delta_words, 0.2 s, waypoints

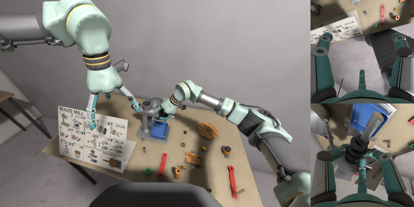R 25 493 470, -47 87 17, -34 0 -94, 31, tips 0 -45 149, 15 4 147, -9 6 146. L -143 267 288, 0 100 0, 100 0 -1, 142, tips 0 82 147, 71 -41 147, -71 -41 147. Base. Camera 1466, 0 65 76, 100 0 0

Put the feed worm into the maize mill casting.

R left 1 near 1 tipaway 0 open 10t500480498i494505500m496503500 L right 0 tipaway 0 B500500500
